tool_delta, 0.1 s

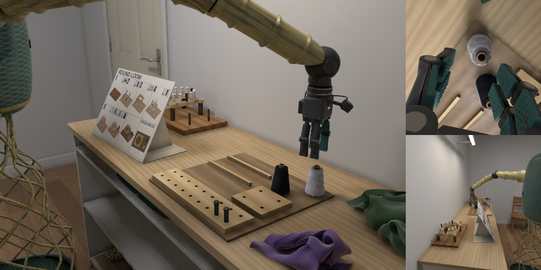R 302 380 987, 0 100 1, -59 0 -81, 57. Base. Camera 521, 0 33 95, 100 1 0

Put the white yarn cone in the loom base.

R516509506500501500500 B500500500
